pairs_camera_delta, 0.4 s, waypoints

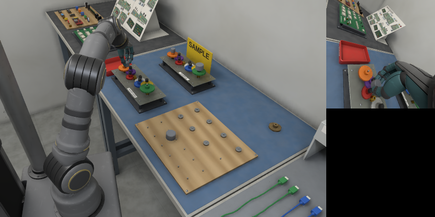R -149 -189 1101, -1 78 63, 41 -57 71, 16, tips 13 25 104, 20 53 105, 5 54 105. Base. Camera 669, 1 -77 -64

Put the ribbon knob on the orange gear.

position x=-18 y=-19 z=+39 rotation rx=+0.8 ry=+0.2 rz=-0.1 grip=-14 thumb thumb_x=+1 thumb_y=+8 thumb_z=-2 index index_x=-1 index_y=-3 index_z=-1 middle middle_x=+0 middle_y=-2 middle_z=+0 | base forward=+0 left=+0 turn_left=+0.0
